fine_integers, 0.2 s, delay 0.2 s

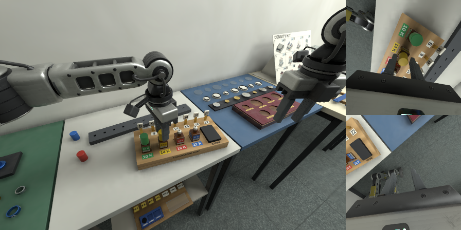R 400 -322 1002, 0 0 -100, 0 -100 0, 40. L 439 19 917, 1 0 -100, 87 49 0, 34. Base. Camera 126 -3 1241, 78 -3 -63, -4 -100 0
40029,-32179,100160,31384,51,14,4023,43867,1948,91659,15833,27066,-3,3411,0,0,0

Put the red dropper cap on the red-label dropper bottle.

40035,-32160,100203,31383,52,15,4023,43845,1957,93199,15792,27091,-13,3411,-19,3,1
